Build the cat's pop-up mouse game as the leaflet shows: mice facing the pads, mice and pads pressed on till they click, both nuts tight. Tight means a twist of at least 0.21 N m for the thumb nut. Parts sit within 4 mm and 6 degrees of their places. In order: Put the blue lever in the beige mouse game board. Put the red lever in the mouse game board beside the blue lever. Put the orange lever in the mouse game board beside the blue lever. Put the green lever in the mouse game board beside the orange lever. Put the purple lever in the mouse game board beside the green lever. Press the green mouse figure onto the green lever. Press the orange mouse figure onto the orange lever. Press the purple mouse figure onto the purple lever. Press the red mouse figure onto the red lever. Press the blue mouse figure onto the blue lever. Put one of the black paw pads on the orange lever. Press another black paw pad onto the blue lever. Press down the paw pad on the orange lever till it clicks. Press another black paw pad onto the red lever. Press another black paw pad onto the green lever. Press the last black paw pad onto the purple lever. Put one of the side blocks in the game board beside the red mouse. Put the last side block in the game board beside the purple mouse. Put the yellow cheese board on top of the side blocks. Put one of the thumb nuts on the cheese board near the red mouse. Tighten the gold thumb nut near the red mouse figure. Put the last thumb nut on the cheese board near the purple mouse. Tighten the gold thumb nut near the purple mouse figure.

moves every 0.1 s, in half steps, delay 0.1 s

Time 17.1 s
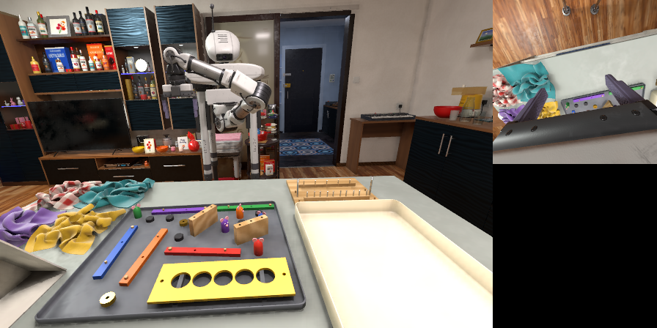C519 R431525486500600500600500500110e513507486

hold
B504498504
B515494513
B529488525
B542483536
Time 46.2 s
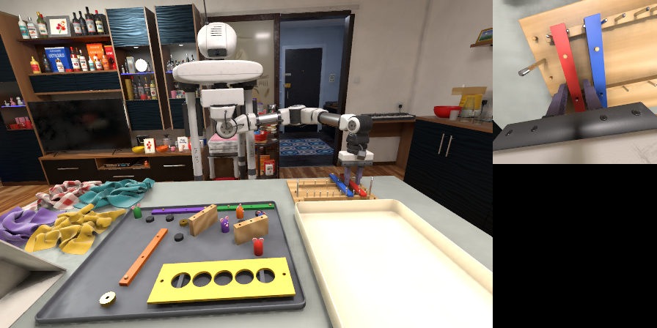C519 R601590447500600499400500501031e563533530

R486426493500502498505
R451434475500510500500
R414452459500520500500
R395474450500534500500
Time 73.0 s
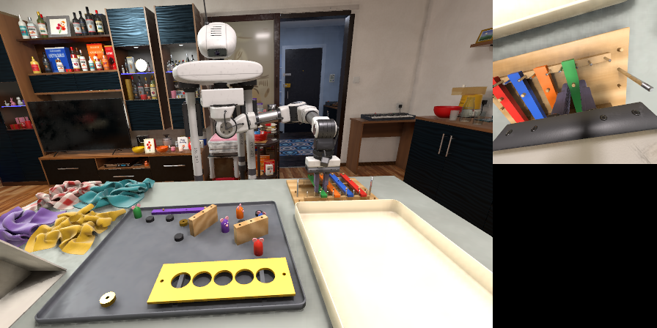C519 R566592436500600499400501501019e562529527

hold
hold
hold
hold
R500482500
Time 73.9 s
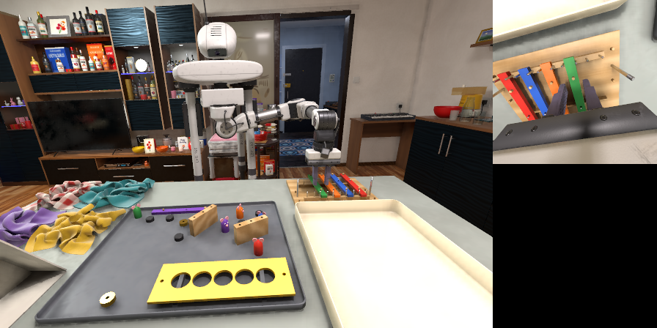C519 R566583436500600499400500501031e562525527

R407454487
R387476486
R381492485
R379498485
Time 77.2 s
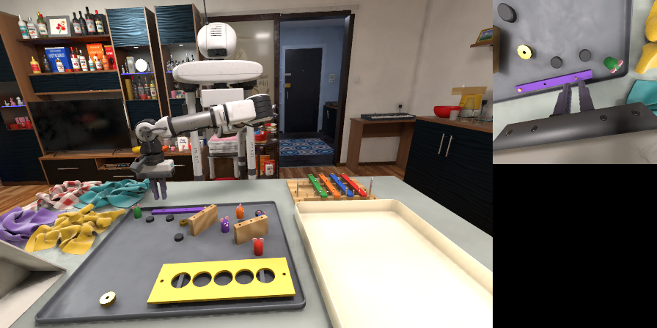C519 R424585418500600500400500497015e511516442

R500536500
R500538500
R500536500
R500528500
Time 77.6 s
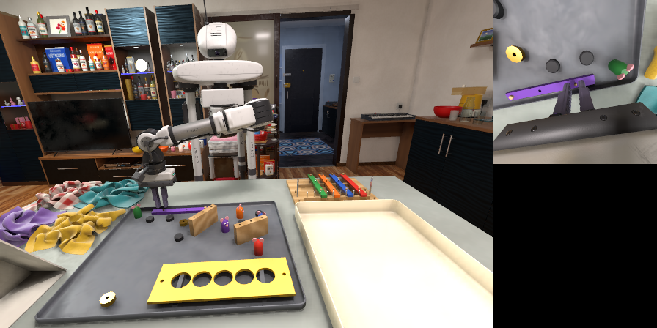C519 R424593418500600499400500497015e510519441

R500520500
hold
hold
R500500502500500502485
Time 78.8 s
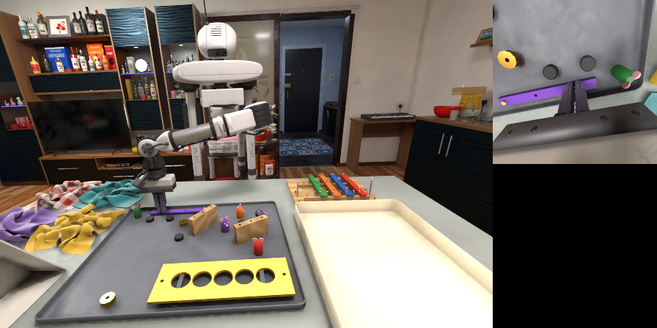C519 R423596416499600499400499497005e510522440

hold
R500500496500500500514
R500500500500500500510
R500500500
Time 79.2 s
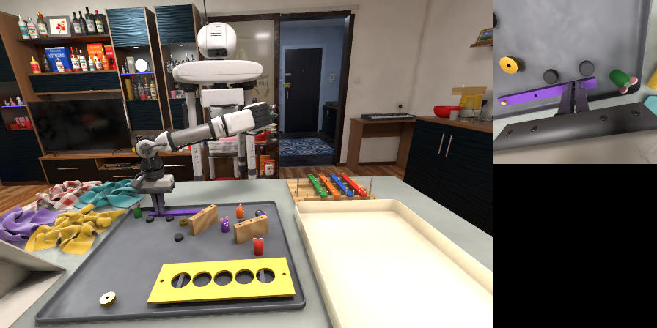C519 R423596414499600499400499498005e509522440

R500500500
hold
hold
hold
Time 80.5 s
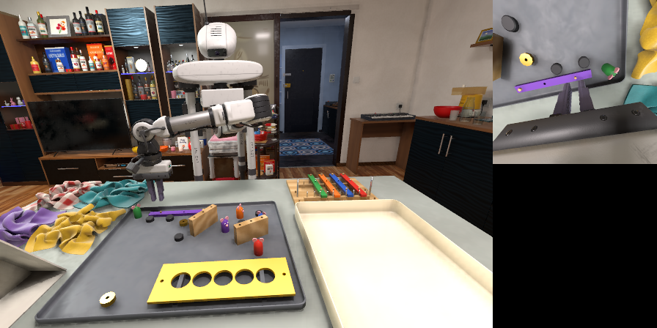C519 R423582414499600499400499498015e509516442

R520466501500512498500
R528472502500526500500e527500514
R536480502500544500500e535512514
R542488502500558500500
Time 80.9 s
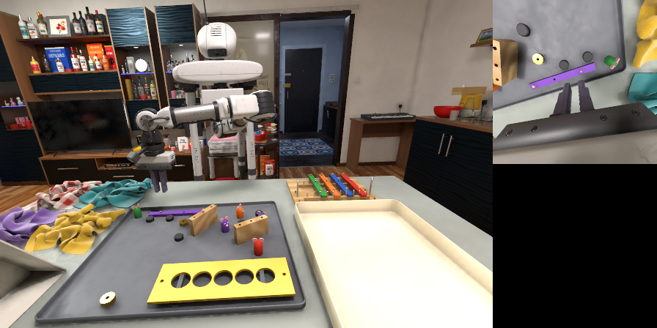C519 R428575415500600499401500511022e513513444

R542494502500570500500
R542498502500576500500
R542504502500580498500
R540508502500580498500
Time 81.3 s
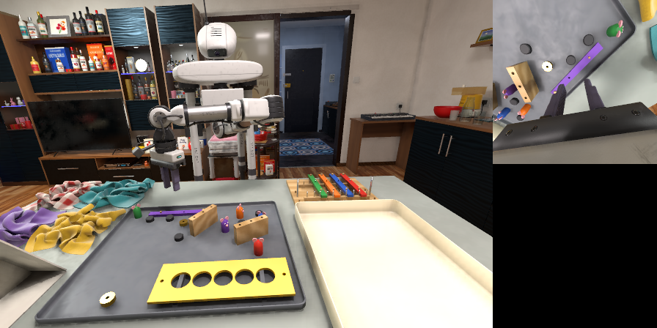C519 R437574415499600499420500560036e521518448

R540514504500580500500
R536520502500578500500
R528528502500572498500
R520532501500560498500
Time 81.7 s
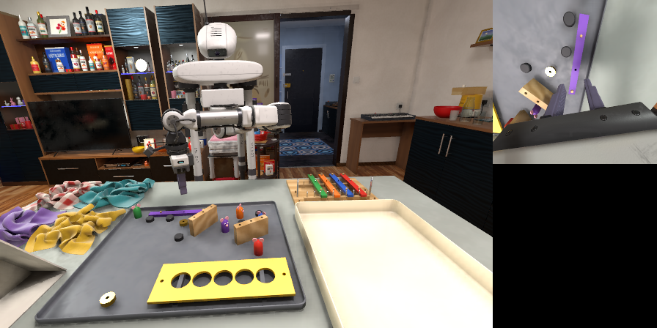C519 R445578416499600499467501594036e528524451

R510528501500544500500
R504520500500530500500
R500510500500516500500
hold
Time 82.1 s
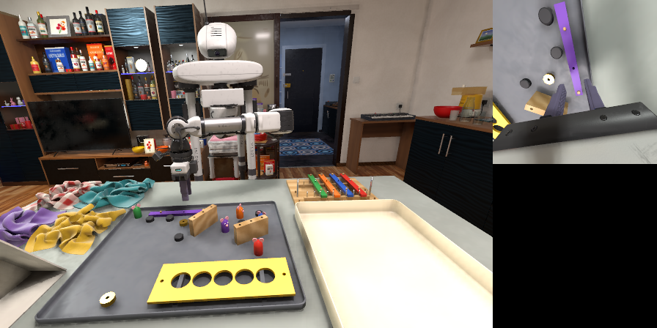C519 R447583416500600499496501600036e531528452

R500500500
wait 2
R500516500
R500532500
R500540500
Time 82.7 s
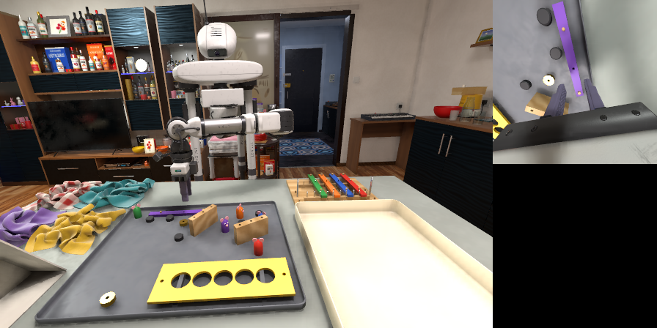C519 R447584416500600499497501600036e531529452

R500542500502502500500
R500544500
R500542500500500500500e502528498
R500534500
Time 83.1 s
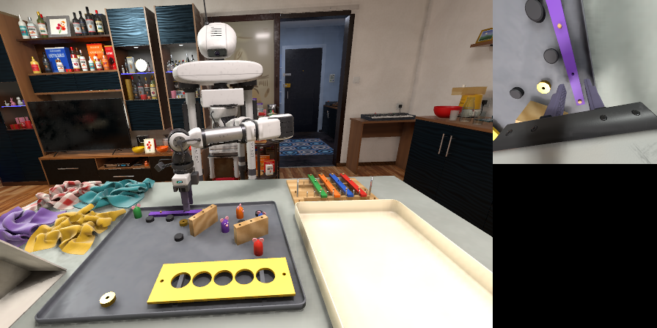C519 R447593416500600500498500600036e531534451

R500522500
R500510500
hold
R500500500
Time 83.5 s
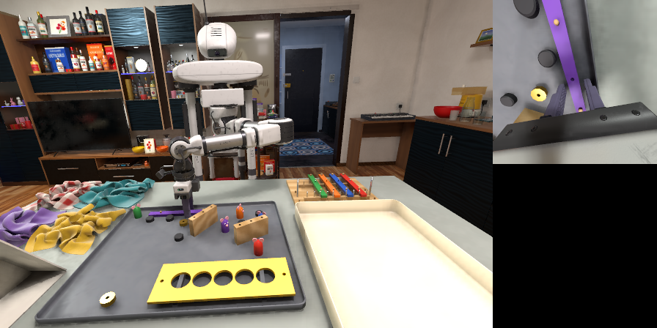C519 R447599416500600499498501600036e531537451

hold
hold
R500500500500500500465
hold
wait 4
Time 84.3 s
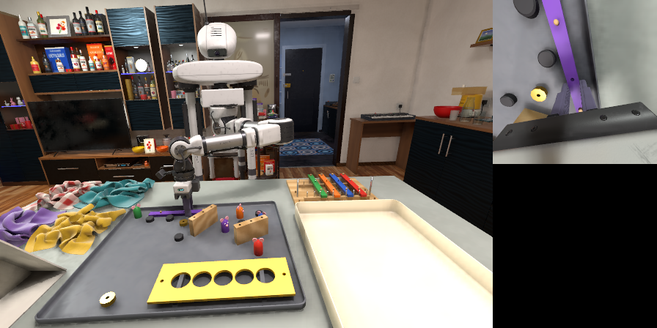C519 R447599416500600499498501600019e531537451

R500494500
R500480500
R500460500
R500438500
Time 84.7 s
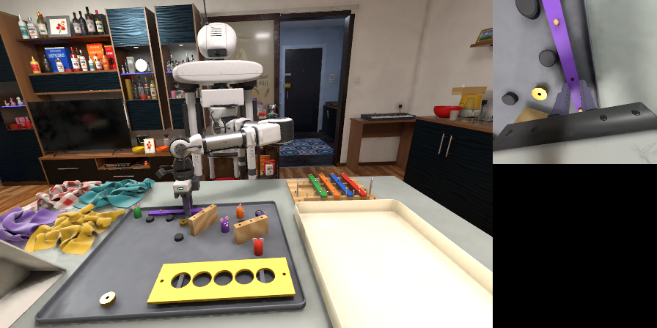C519 R447597416500600499498501600019e531536451

R508418502500496500500
R520402505500488500500
R547416517500478500500
R582452533500468500500
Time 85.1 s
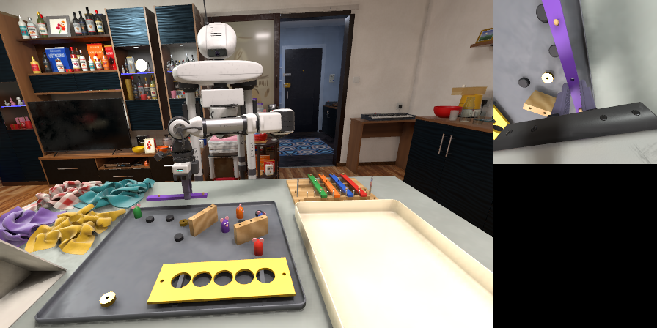C519 R449580416499600499494501600019e532528453

R606482542502460500500
R614496544502454500500e581508601
R616500545502450500500
R616502546500450500500
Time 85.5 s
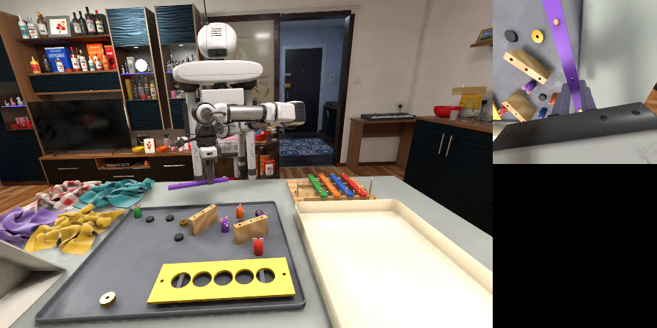C519 R470573425499600499466501594019e547525471

R614500546500450498500
R614500546502450498500
R614500544502452500500
R614500544500452500500
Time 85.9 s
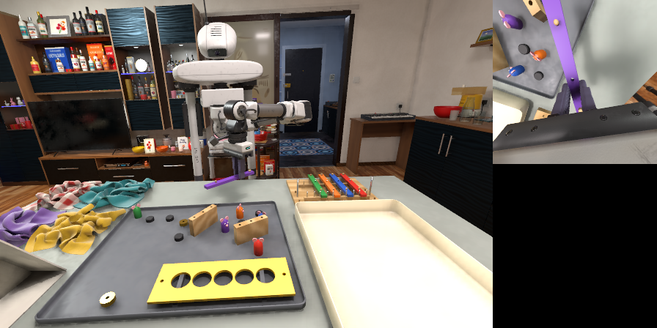C519 R494574435500600499434501575019e559526498

R614500544500450498500
R614500544500450498500
R616500544502452500500
R616500544502452500500
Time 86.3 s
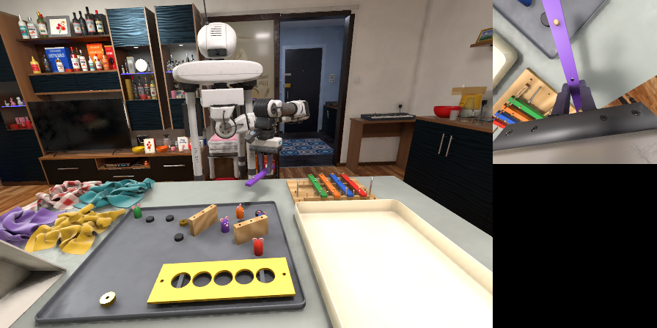C519 R519574444500600499411501546019e562528524

R614502544500454500500e489516586
R612504544500458498500
R600516540500468498500
R576532530500478498500
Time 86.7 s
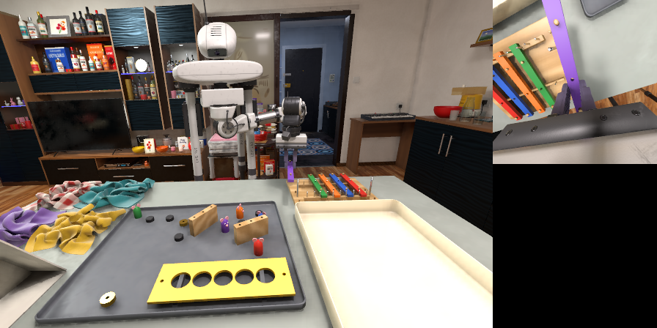C519 R544574454500600499401500513019e560531543

R547544519500486500500
R520546507
R502538500
R498524498
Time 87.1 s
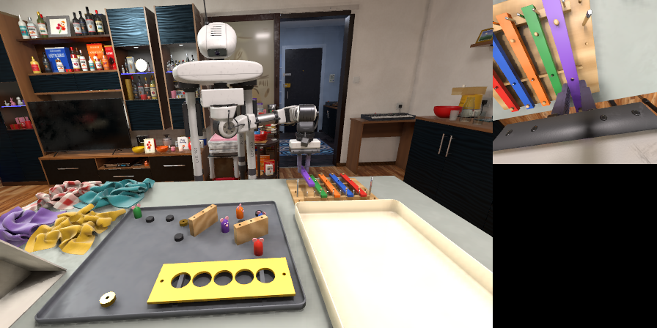C519 R555582459500600500400500501019e559535549

R500512500
R500504500
hold
hold
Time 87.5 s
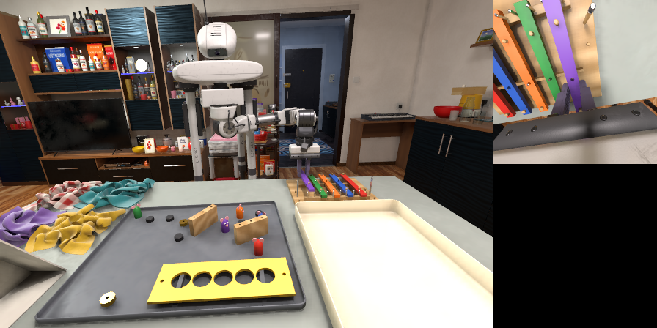C519 R555586459500600499400500501019e559537549

hold
R500500500
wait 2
R500506500
R500512500
R502516500
R502514500
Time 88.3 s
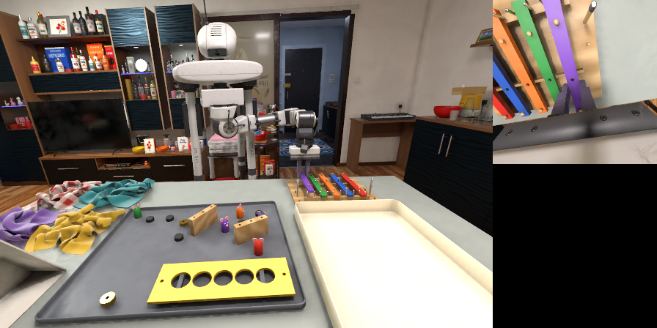C519 R555587459500600499400500501019e559538549

R500516500
R498518498
R500518498
R500514500
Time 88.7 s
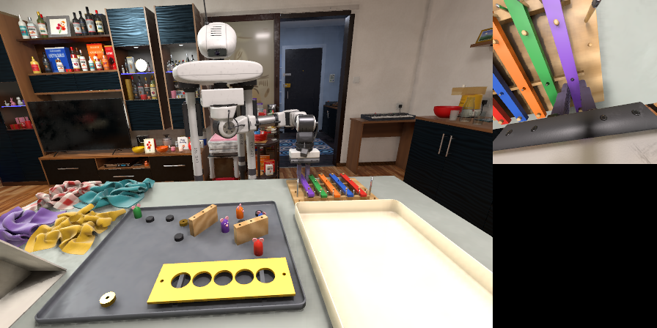C519 R555591458500600499400500501019e559539549

R500508500
R500504500
hold
hold
R500504500500500500515
R500504500500500500512
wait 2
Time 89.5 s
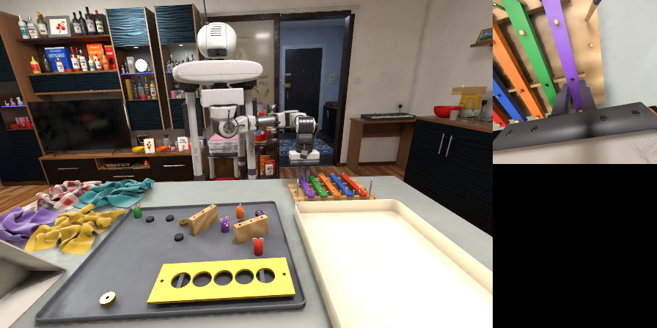C519 R555592459500600499400500501019e559540550

hold
hold
hold
hold
R500482500
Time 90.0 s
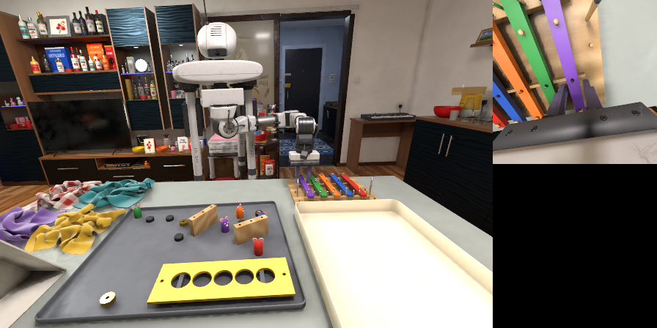C519 R555593459500600499400500501031e559540549

R500462500
R496440500
R486426497500502500513
R451432485500506500500
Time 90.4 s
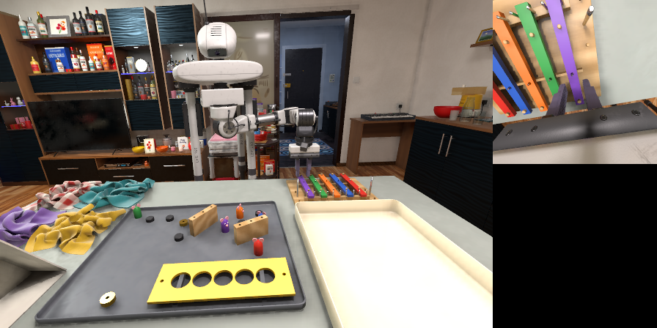C519 R555583458500600499400500502031e559536549

R411452473502512500500
R388476466502518500500e513480439
R382492467500524500500e514492433
R382498467500530502500
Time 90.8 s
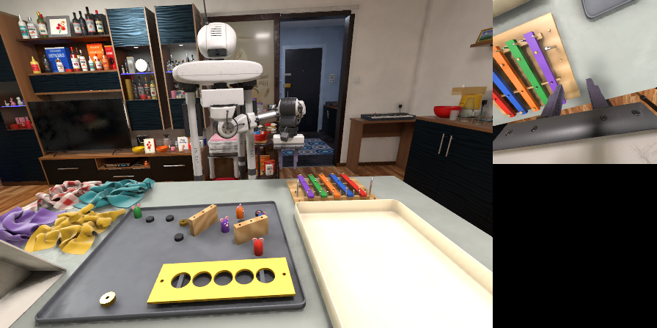C519 R535574453501600500401501512044e560529541

R382500465500532502500
R380500465500534500500
R382500465500534500500
R382500465500534502500
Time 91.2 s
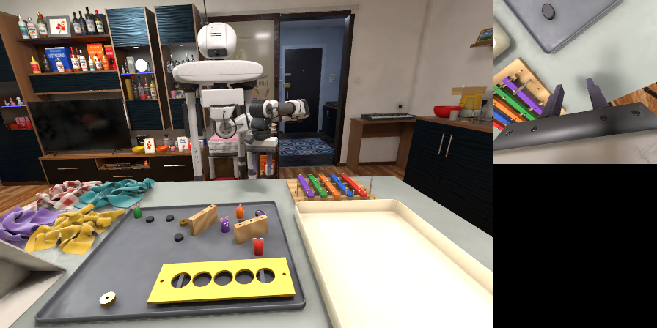C519 R510574445501600500407501536044e562526521

R382500465500534502500
R382500465500532500500
R382500465500532502500
R382500465500534502500
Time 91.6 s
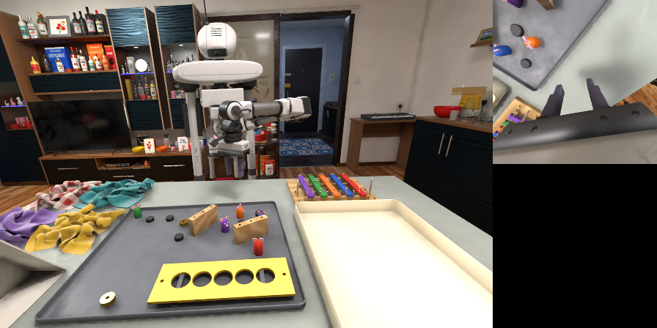C519 R484574438501600500418501558044e558522495

R382502467498534500500
R382502465498534500500
R382500465500534502500e418502391
R382500465500532502500
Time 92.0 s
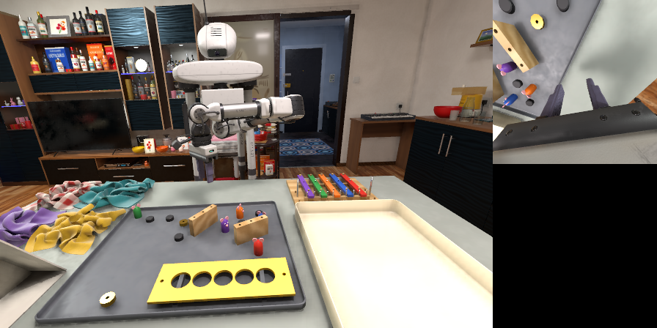C519 R458574430501600499436501577044e544519469

R382500465500532502500
R382500465500534500500
R382500465498534500500
R382502463498534502500
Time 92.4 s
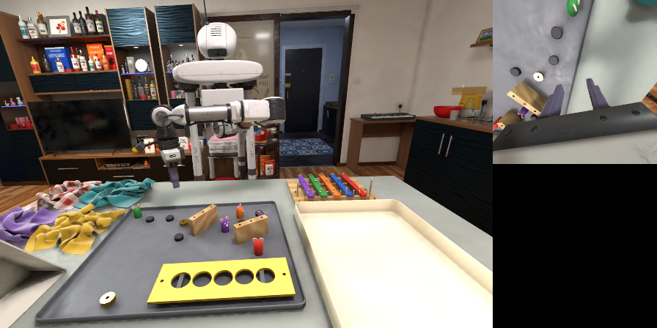C519 R432574423501600500457500590044e523519448

R386504464498534502500
R399514470500532500500
R419524475500532500500
R447532483498530502500
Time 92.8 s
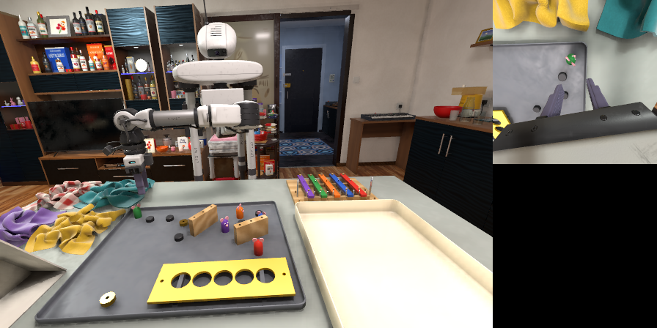C519 R409576416501600500480500598044e499521437

R471534488498526502500
R486528493500518502500
R496520498500512500500
R500510500
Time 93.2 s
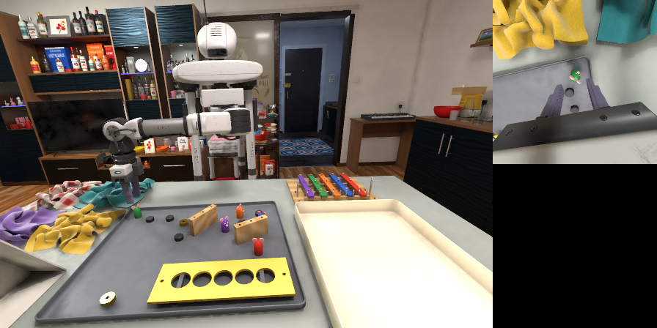C519 R403582414500600500497500600044e492525434

R500504500
hold
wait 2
R500512500
R500526500
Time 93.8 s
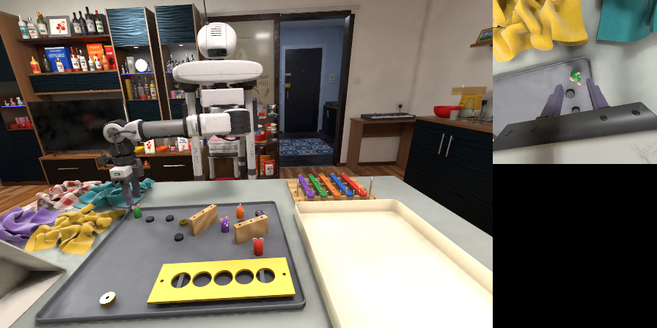C519 R403583414500600499499501600044e492526433

R500532502
R500530502
R500530500
R500530500
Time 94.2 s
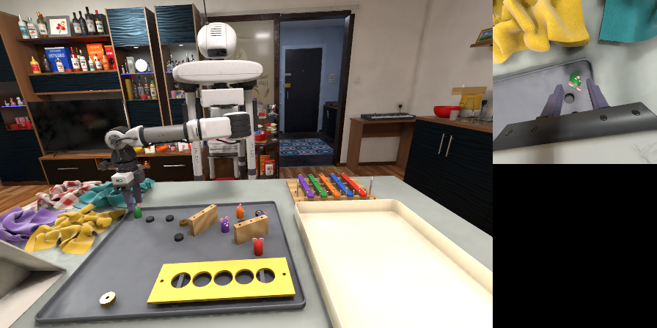C519 R403589414500600499498501600044e492528433

R500526500
R500520500
R500510500
hold
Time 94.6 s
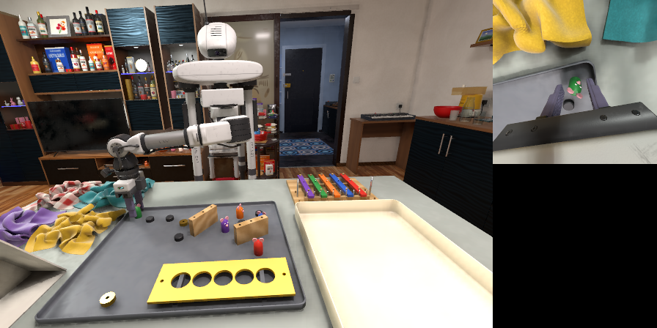C519 R403595414500600499498501600044e491531432

R500500500
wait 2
R500500500500500500460
R500500500500500500460
R500500500500500500460
R500500500500500500463
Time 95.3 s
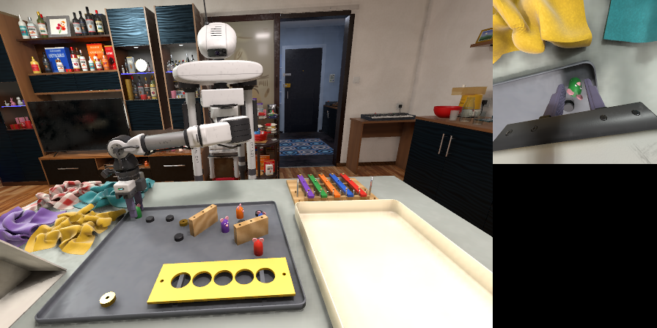C519 R403595414500600499498501600030e491531432

hold
hold
R500492500
R500480500
R500460500
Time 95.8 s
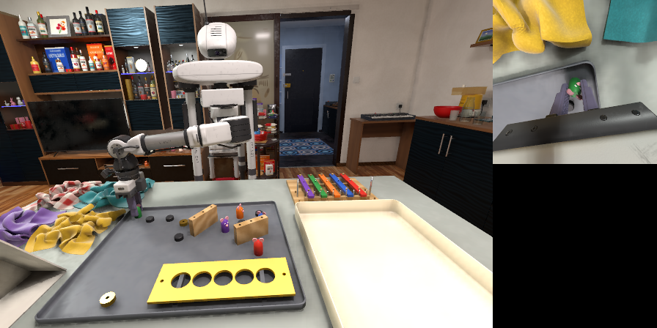C519 R403595414500600499498501600023e492531432

R500438500
R510418501500502500500
R530406502500504500500e527462514
R562418505500508500500
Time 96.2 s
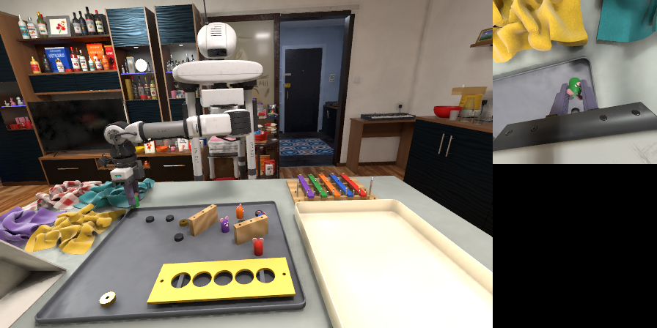C519 R404582414500600499499501600023e492525434

R598452511502512500500
R619480515502516500500
R625494515502518500500
R627500515502520498500
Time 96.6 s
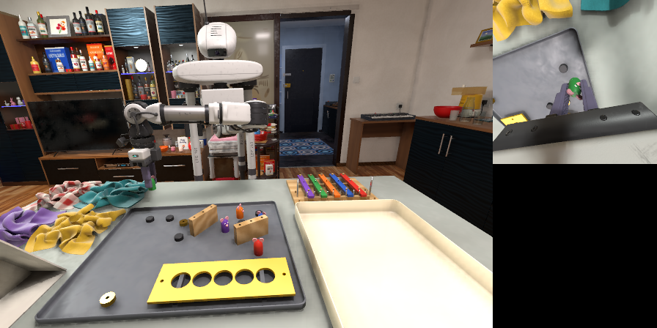C519 R422570417499600499507501600023e510521440

R627502515500520498500
R627502517500518498500
R627502517502518498500e596528579
R627502515502520500500
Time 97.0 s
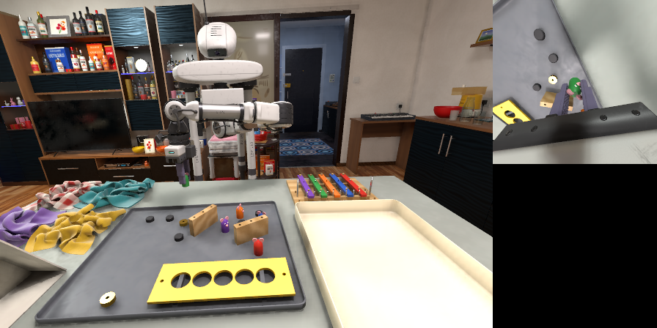C519 R450570420500600499522501598023e533524455

R627502513500520500500e579502599
R627500515500520498500e570488606
R627500517500520498500e560502604
R625500515502518500500e550500603
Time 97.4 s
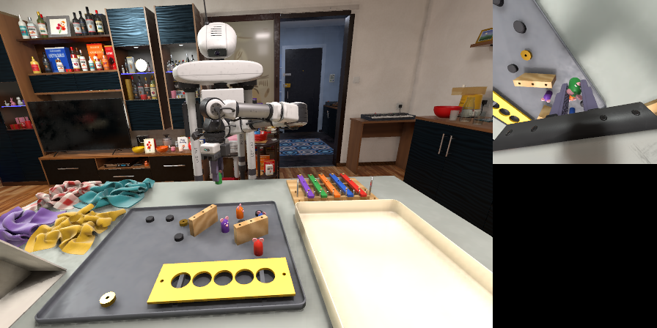C519 R477570423500600499536501593023e550526476

R625500513502518500500e540492602
R627500515500518498500e533500598
R627502515500520498500e527514590
R625502515500520498500e515490585
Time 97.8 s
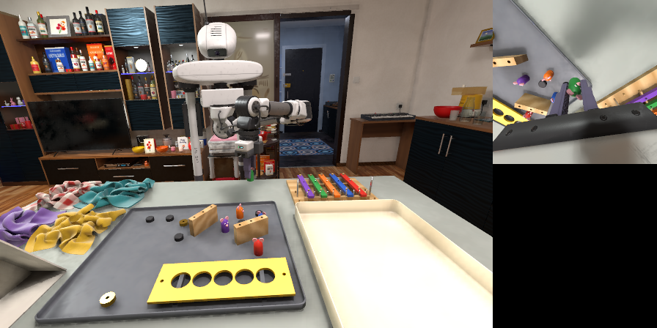C519 R505570427500600499548501587023e559526498

R625500515500520498500e510486579
R627498515500518498500e508504567
R627500515500518500500e507518554
R625504513500518500500
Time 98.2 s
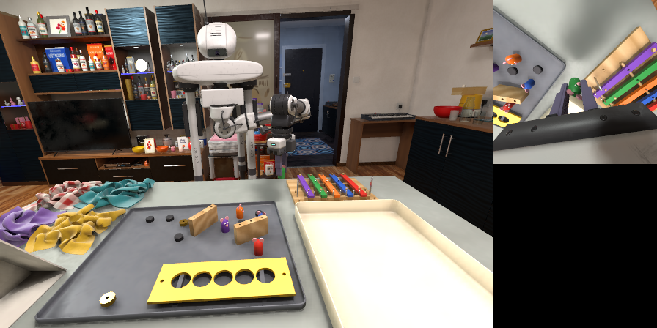C519 R532570430500600500561500579023e562527515

R625506513500516498500
R611516514500514498500
R590532511500510498500
R558542505
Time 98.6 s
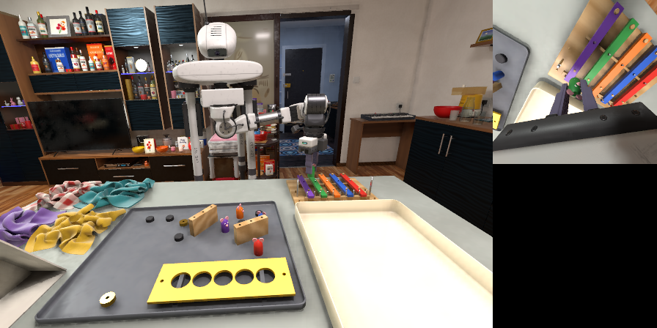C519 R558572433500600500570500572023e563531523

R528544502
R508536500
R500524498
R500514498
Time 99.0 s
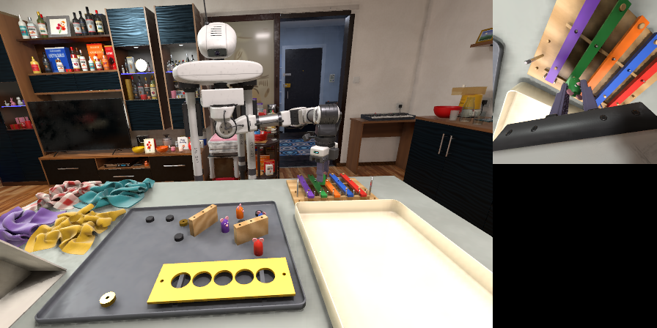C519 R567580434500600500571500570023e563535524

hold
hold
hold
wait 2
R498504500500502500500
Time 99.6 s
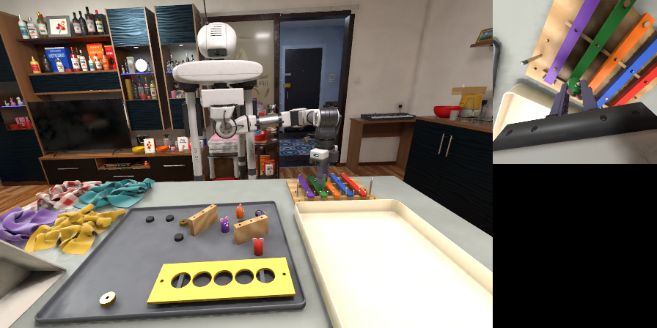C519 R567582434501600500571500570023e563536524

R496510500500504500500
R496512500
R500512500
R500512500
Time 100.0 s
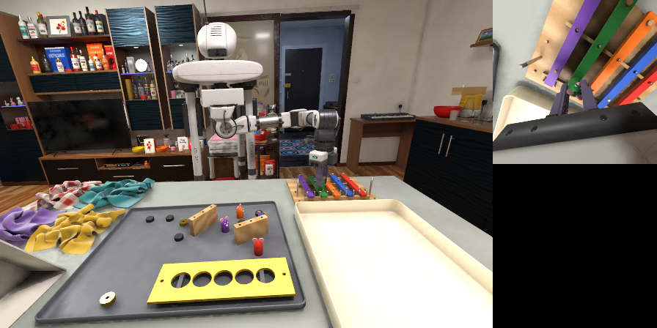C519 R566584434501600500572500569023e563537524

R500514500
R500514500
R500514500
hold
